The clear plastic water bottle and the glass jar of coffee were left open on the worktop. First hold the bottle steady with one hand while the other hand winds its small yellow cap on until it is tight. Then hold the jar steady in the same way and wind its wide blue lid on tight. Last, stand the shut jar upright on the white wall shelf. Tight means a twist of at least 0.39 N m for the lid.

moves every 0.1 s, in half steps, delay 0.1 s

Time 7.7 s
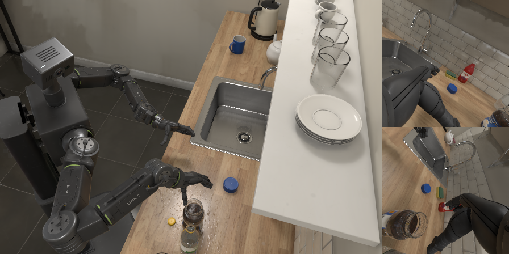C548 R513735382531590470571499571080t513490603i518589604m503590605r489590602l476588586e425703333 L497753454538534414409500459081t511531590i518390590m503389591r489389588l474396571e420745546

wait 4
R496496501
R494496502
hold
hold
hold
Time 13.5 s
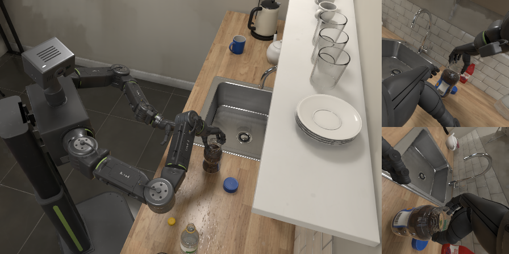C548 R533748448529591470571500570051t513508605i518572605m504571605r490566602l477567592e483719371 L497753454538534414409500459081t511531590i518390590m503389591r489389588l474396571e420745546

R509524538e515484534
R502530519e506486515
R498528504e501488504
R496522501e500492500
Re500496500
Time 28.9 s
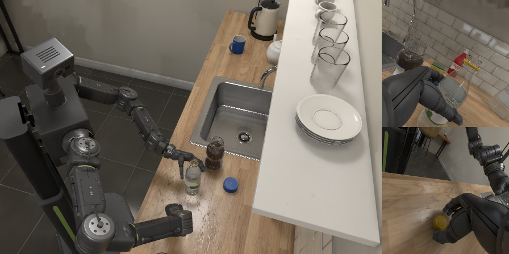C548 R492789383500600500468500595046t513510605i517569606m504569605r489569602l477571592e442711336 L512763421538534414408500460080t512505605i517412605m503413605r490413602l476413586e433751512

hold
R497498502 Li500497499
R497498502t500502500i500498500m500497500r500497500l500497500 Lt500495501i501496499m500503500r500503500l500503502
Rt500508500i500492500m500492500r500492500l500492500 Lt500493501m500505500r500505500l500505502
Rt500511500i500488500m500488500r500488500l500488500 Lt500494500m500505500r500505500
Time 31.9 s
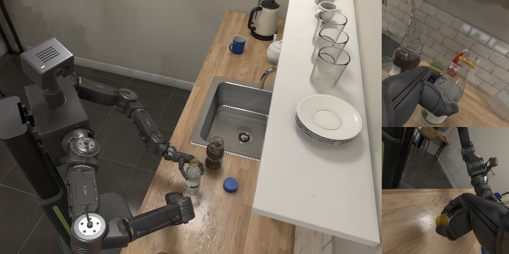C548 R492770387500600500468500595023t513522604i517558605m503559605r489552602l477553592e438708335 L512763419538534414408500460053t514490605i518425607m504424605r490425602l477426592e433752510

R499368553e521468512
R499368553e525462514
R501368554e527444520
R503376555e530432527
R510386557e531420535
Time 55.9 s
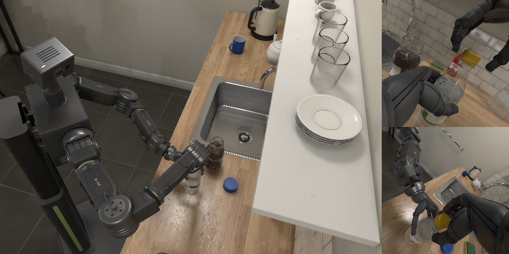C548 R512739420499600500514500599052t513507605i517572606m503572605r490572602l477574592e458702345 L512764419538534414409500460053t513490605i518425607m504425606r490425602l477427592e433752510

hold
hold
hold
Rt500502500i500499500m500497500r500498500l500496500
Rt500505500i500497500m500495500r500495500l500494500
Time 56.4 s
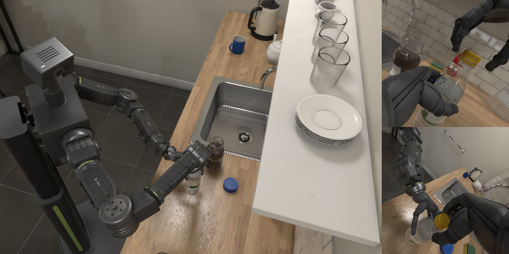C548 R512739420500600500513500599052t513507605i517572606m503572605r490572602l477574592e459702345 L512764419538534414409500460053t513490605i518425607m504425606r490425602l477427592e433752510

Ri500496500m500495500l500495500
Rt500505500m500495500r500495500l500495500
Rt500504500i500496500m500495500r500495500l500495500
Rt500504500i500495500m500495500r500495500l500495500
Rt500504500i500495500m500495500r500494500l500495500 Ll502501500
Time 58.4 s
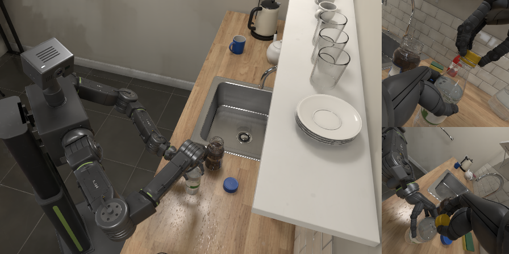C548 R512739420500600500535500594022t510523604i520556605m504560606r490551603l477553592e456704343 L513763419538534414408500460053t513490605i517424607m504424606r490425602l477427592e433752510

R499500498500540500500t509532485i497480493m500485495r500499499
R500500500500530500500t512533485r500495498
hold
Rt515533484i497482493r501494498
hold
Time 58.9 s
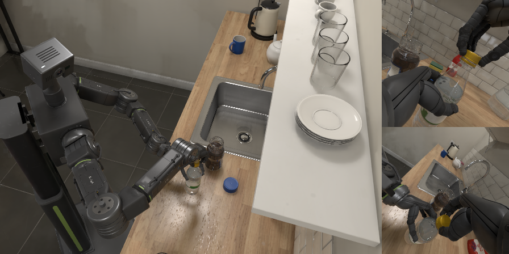C548 R512739420500600501556500583022t506523604i520554605m504560606r489551602l477553592e452696343 L513763419537534414408500460053t513490605i518423607m504424606r490424602l477427592e433751510

Rt516534484r501496499
hold
R499502498499506498500t516535483r500498499
R499502498499512498500
R499502498498516501500t517535483i498481493r500499499
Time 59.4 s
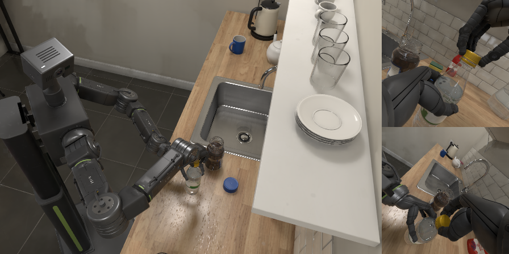C548 R512739420500600501557499582023t507522604i519555605m504560606r490550602l477553592e452696343 L513763419537534414408500461053t513490605i518423607m504424606r490424602l477427592e433751510

R499502498498518501500
R499502498498516501500
Rt518535482i498480492r500497499
hold
hold
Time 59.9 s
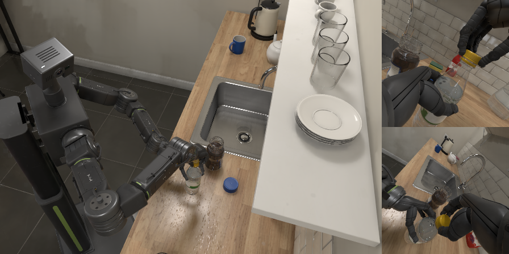C548 R512740420500600500564500577022t508522604i519556605m504560606r489550602l477553592e451693343 L512763419537534413408500461053t513490605i518423607m504424606r490424602l477427592e433751510

R499502498500504500500t518535482r500499500
hold
Rt509531484m500485494
Rt492510496i499486495m500491497r501497499l500496500
Rt491502502r501497499
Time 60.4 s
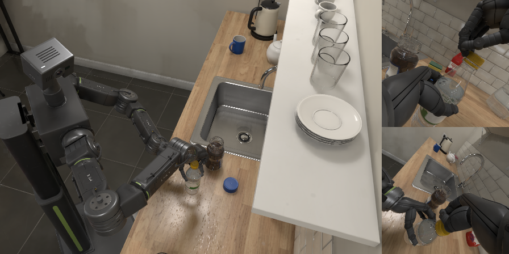C548 R512740419500600501565499576000t526551591i517545602m504551603r489548601l477553592e451693343 L512763418537534414408501461053t513491605i518424607m504425606r491425602l478427592e433752509

Rt492503501m500493499
Rt493506498i501486494m500491498l500497500
Rt494507497r500499500l500497500
R499500498t494507496i501485494m501491497l500497500
R499500498t493506497i501486494l501497500
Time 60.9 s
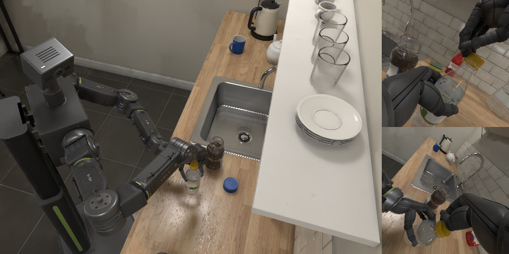C548 R512740420500600501566499575000t524551594i516544603m503549604r490546601l476547592e451693344 L512763417537534414408501460054t512491605i518425607m505425606r491425602l478427592e433752509

Rt492499502i500490496m501493498 Lt500464490i500508500m499515497r499508500l499501500
Rt491492505i500495498m500495499r500501501
Rt490484508i501500500m500498500r500502501
Rt493482508i501502501m500499500r500503501l499501500
Rt492475508i500510502m500506501r499509501l498509502
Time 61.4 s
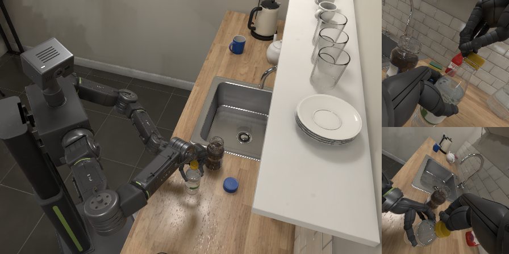C548 R512740420500600501566499575000t524547597i516545604m503550605r490546601l477544592e451693344 L512763418538534414408501460053t513491605i519425607m504425606r490425602l478427592e433752509

Rt491468506i500521502m500510500r500514501l498520502
Rt491467505i500523500m500514499r500517500l500521500
Rt489465503i501516499m500513499l501515499 Lt503464489i498513500m499514497r499505500l499499500
Rt489474499i501507499m500510499r500510500l502508499
Rt497492500m500505500l501506499
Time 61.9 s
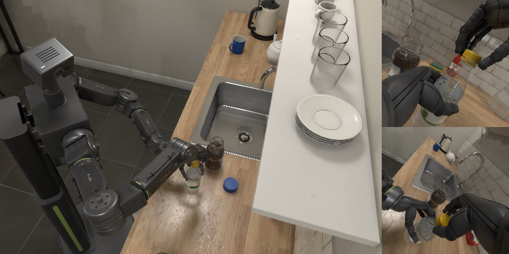C548 R512740419500600500566500575041t516513605i516569605m503564605r490565602l476566593e451693344 L512764419538534414409501459053t514490605i518425607m504425606r490425602l477428592e433752510

Rt500502500r500503500 Lt500466490m500514498l501500500
R497498500
Rt501504500
Rt500502500i501499500 Lt499466491i501514501r501506500l499500500
hold
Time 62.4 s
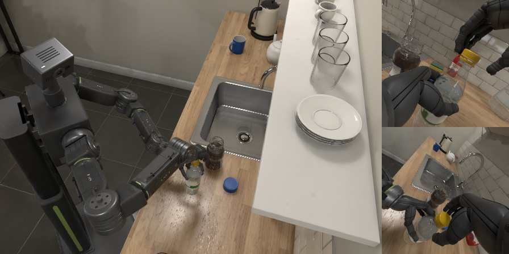C548 R513740419500600501566500575050t512508604i517571605m503569605r490570602l477572592e451693344 L512764419538534414409500460052t515490605i517425607m504424605r489425602l478426592e433752510

R496498501500502500500t500501500
R492498503500510500500
R491498504500514500500 Lt498465490
R492498506500512500500
hold
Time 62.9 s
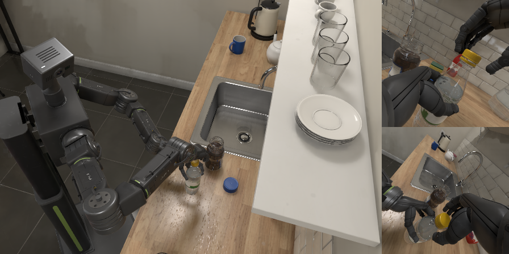C548 R512740419500600501569500573048t513509604i518570605m503569605r490570602l477572592e450691344 L512764419538534414409500460053t514490605i518425607m504425605r490425602l477427592e433752510

hold
hold
hold
hold
R499498498t500501500r500498500l500497500
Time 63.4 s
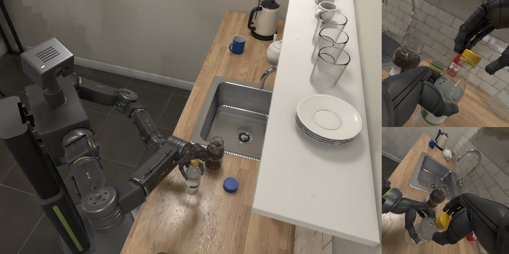C548 R512740420500600501571500571048t513509604i518570605m503569605r490570602l477572592e450690344 L512764419538534414409500460053t514490605i518425607m504425605r490425602l477427592e433752510

R500498497t500508500i500496500m500498500r500494500l500494500
Rt500502500i500498500r500498500l500499500
Rt500506500i500493500m500493500r500494500l500496500
Rt500509500i500489500m500488500r500490500l500491500 Lt497465490i500514500l500499500
Rt500511500i500488500m500488500r500488500l500490500
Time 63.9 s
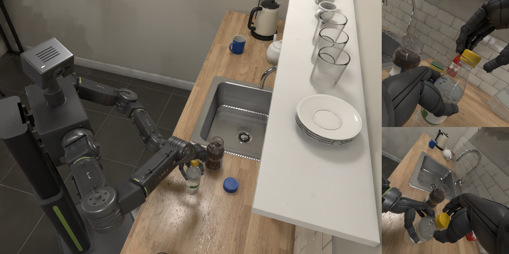C548 R512740419500600501571500571037t513514604i518564605m503565605r490564602l477566592e450690344 L512764419538534414409500460053t513490605i518425607m504425605r490425602l477427592e433752510

Rt500505499i500498499m500500499r500497500l500496500
Rt501515495i499494498m500499498
Rt503527489i499487496m500495497
Rt503528488i499483495m501491497 Lt498473494i500509500m500510499r500504500
Rt502522493m501489498r500499500l500499500 Lt499491499i500503500m500504500r500501500
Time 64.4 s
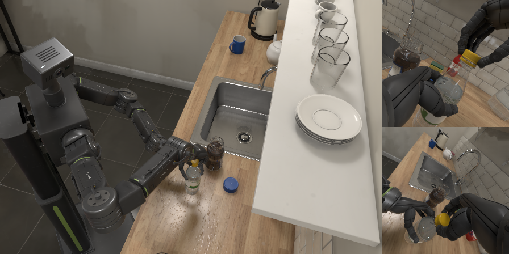C548 R512740420499600501571500571024t513524603i518560605m503561605r490558603l476560592e450690344 L512763419538534414408500460053t513490605i518425607m504425605r490425602l477426592e433752510

Rt501518494i500484496m501490498r500496500l500496500 Lt500501500i500500501m500499500r500499500
Lt500501500i500499501m500499500r500499500l500499500
Rt501520493i499486496 Lt499501500i500499501m500498500r500498500l500498499
Lt499500500i500499500m500498500r500497500l500497499
R497498500 Lt499504499i500496499m500495500r500494500l500494498
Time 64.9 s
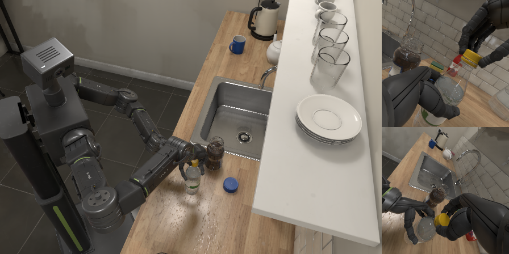C548 R512740420500600501571500571024t513523604i518559605m503560605r490555603l476556592e450690344 L512764419538534414409500460060t514495605i518421607m504423606r490423602l477426592e433752510

Lt499514499i499487495m499490500r500492500l500492497
Lt499519497i499481490m499486497r500486498l499488494
Lt500513498i499479488m499490498r500490499l500493496
Lt500504499i500490493m500496499r500496500l499495497
Lt500499501i500499500m500502502r500502501
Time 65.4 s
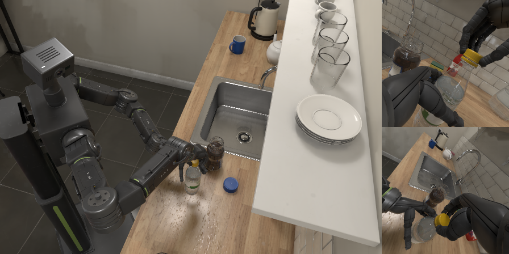C548 R512740419500600501571500571024t513523604i517559605m503560605r490555602l476556592e450690344 L512764419538534414409500460081t513512603i517402599m503409604r490408601l477415587e433752510

Li500505504
Li500506504m500502501
Li500505503
Li500505502
Li500504503
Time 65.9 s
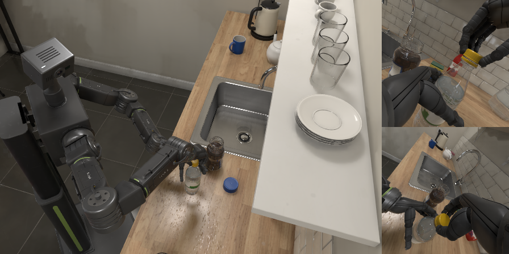C548 R512740419500600501571500571024t513523604i517559605m503560605r490555602l476556592e450690344 L512764419538534414409500460081t513511603i517404601m503411605r490410602l477415587e433752510

Li500504503
Lt500502499i500501501m500497499r500497499l499495497
R497492502 L493498508t500503499e502494506
R496484501 L491496514t500503499i500498499m500497499l500496497e499494516
R497474500 L486494528499500498500t500504497i500496497m500496497r500496498l500497498e497496530
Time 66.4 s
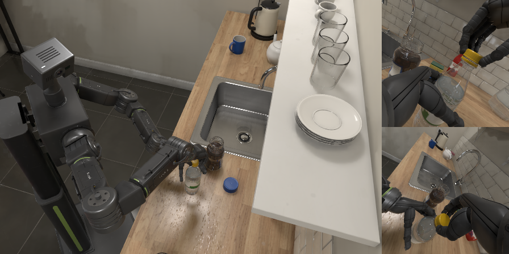C548 R512740419500600501571500571024t513523604i517559605m503560605r490555602l476556592e450690344 L512764419538534414409500460081t513512602i517410604m503409605r490408601l476412586e433752510

R496464498t502524491i500485496m500491497 L481492539t500501499i500498498m500499499r500499499l500498499
R495462486t502527489i500483495m500490496 L476490548496500498500t500505497i500493496m500495497r500495497l500495496
R493462470t503530487i499481494m500489496 L474488549t500501500i501495498m500499500r500499499l500497498
R493472440 L474488549t500505497i501491495m500494496r500494496l499493494
R491480414t504532485i499479493m501486495r500497500l500497500 L474490552497500500500t500503498i500495496m500497498r500497498l500497498
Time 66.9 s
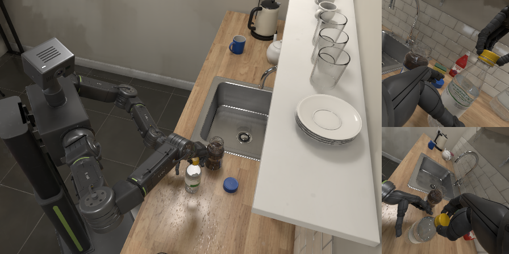C548 R512734417499600501571500571023t512523604i518559605m503560605r490555602l476556592e448689343 L509763427538533414409500459081t513517600i517407603m503404602r490403599l477409583e431752519

R490490396t504532486i499478493 L471492559496500498500t499505496i500491494m500495496r500495497l499494495e477502559
R488494387 L467496569t500501499i500497497m500499499r500499500l499497497
R487496385 L459500585t500503497i500492494m500497497r500497498l499496496
R489496384t504531486i499480493m501487496 L455506598496502498500t501500500i500498498m500499500r500500499l500499499e446506588
R489496384 L461512606t500504498i500493494m500497498r500497497l500497497e440504587
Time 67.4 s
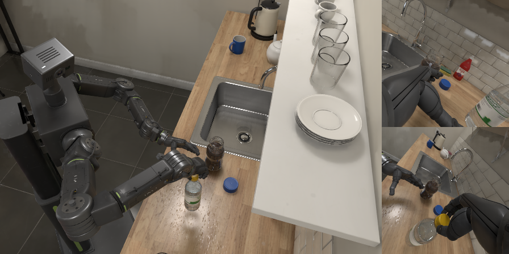C548 R511732397500600501571499571023t512523604i518559605m503559605r490552602l476553592e434690338 L503761440539531413409500459081t512521597i517402600m503399598r490399596l476403578e425753532

R489496384t504530487 L477514604496502498500t500501500i500498498m500500501r500499500l500499500e443498577
R489496384 L513518595t500504497i500493494m500497498r500497498l499497497e462492553
R490496383t504529488i499481494 L548520581496500498500t500499500i500499498m500501500r500501501l500500501e487486527
R490498386 L583520568t500503497i501493494m500497497r500497498l499498497
R490502393t504526490i499483495m501489496 L601520562t500499500i501500498m500501500r499500500l500500499
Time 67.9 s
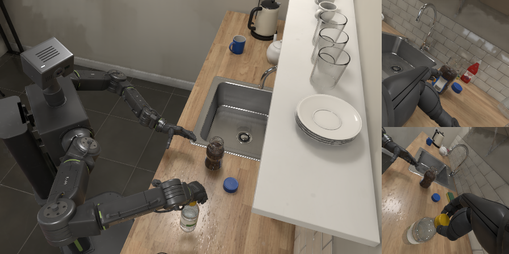C548 R509732373500600501571499571023t512523604i518559605m503559606r490552602l476553592e423692335 L502764460538529412408500460081t513525595i517397597m503397597r490396594l476400576e415753546

R491508414 L607520557497500500500t500503498i500497497m500497498r500497497l499497497
R492516439 L602518554l500499500
R494524465 L586516546499498498500l500499499
R495530484 L563510535499498498500i500499499
R495528496 L537504520l500499499
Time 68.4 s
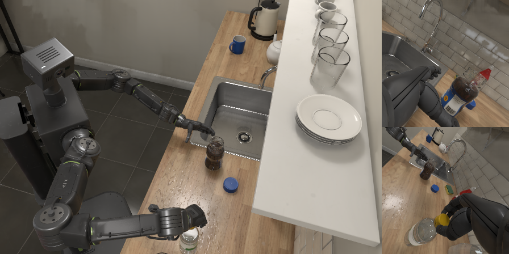C548 R509735356500600501571499571023t513523604i518559606m503559606r490552602l476553592e420695334 L523769471538526411408499461081t513527593i517394594m503394595r490393591l475398574e422748541

R496520501
L502498503
R496500501
hold
hold
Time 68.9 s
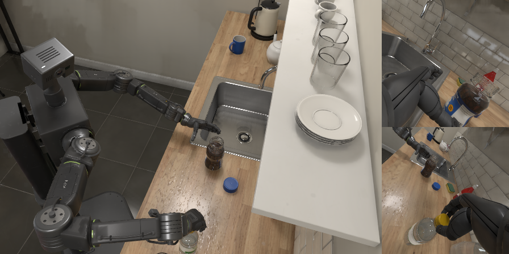C548 R508740355500600501571500571023t513523604i518559606m503559606r490552602l476553592e420696334 L528770474539526411408500460081t513528593i518394593m503394595r490393591l475397573e425747538

hold
Rt502526490i499482494
R497500502t501520493i500486496m501491497
Rt500507498i500495499m500497499
Rt500499500i500501500m500501500r500501500l500501500
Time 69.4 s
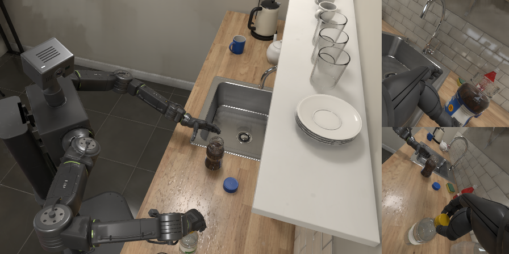C548 R508740355500600501571500571023t513523604i518559605m503559606r490552602l476553592e420696334 L528770474539526412408500460081t513528593i518394593m503394595r490393591l475397573e425747538

Rt500499500i499502500m500502500r500502500l500502500
Rt500499500i500502500m500502500r500503500l500503500
Rt500499500i500502500m500502500r500503500l500503500
Rt500494500i500505500m500505500r500507500l500507500
Rt500487500i500510500m500510500r500514500l501512500
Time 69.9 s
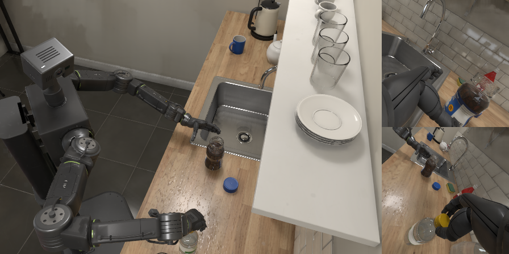C548 R508740355499600501571500571029t512520604i518561606m502562606r490555602l476556592e420696334 L528770474539526412408500460081t513528593i518394593m503394595r490393591l475397573e425747538

Rt500484500i500510500m501510500l500516500
Rt500491500i500506500m501506500r500511500l501511499
Rt500498500l500505499
hold
R497496500t500499500i500502499m500502499r500503499l500503500
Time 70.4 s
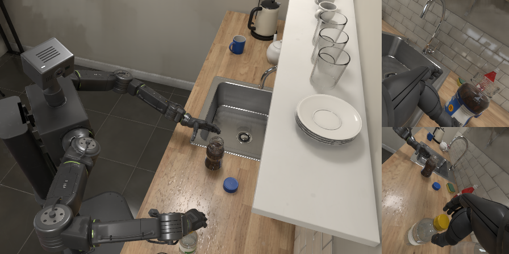C548 R508740355499600501571500571054t512505604i518572606m503572606r489571603l477573592e420696334 L528770474539526412408500460081t513528593i518394593m503394595r490393591l475397573e425747538

R497484500499500498500t500499500
R497470502499498496500t500498500i500502500m500502500r500503500l500502500
R498454514500496493500t500498500i500502500m500502500r500503500l500502499e500488503
R499448533500494490500
R505454564500492490500t500497500i500503500m500503500r500503500l500503499
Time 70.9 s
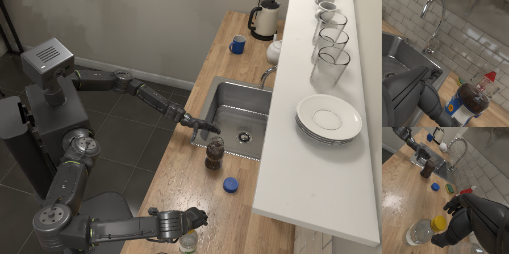C548 R509736355501600500570499571057t512504604i518574605m503574605r489575602l477576591e419696334 L528770474539526412408500460081t513528593i518394593m503394595r490393591l475397573e425747538

R510470590500492490500t500498500i500502500m500502500r500502500l500503499
R516488612500492490500t500496500i500504500m500504500r500503500l500505498
R522504621502492489500t500498500i500502500m500502500l500502499
R533524618500490487500t500496500i500504500m500504500r500504500l500504498
R544542609500490487500t500498500i500502500m500502500r500502500l499503499
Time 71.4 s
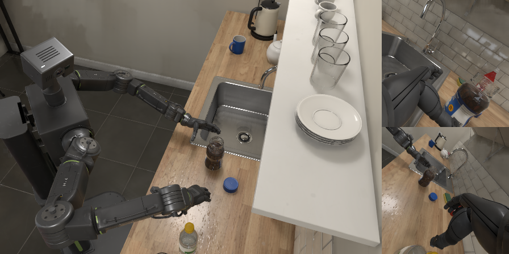C548 R512731373508600500566495575066t512500604i518579605m503579605r489579602l477579590e423693335 L528770474539526412408500460081t513528593i518394593m503394595r490393591l475397573e425747538

R555562598500490487500t500496500i500504500m500504500r500504500l499505498
R562574591502492489500t500498500i500502500m500502500r500502500
R567580587503492488500t500496500i500503500m500504500r500504500l500504498
R569582586502492486500t500498500m500502500r500502500l500502499
R569582586502490486500t500497500i500503500m500504500r500504500l500503498
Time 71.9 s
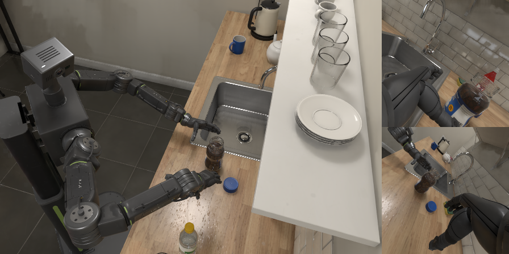C548 R524743394516599501560490579075t512495604i518583605m503583605r489584602l476583588e440699337 L528770474539526412408500460081t513528593i518394593m503394595r490393591l475397573e425747538

R568584584500492487500m500502500r500502500l500502499
R568584584500492487500t501497499i500503499m500504500r500504500l500503498
R568584584499492486500m500502500r500502500
R566580583499492486500t500497499i500503499m500503500r500503500l500503498
R563576578500492487500
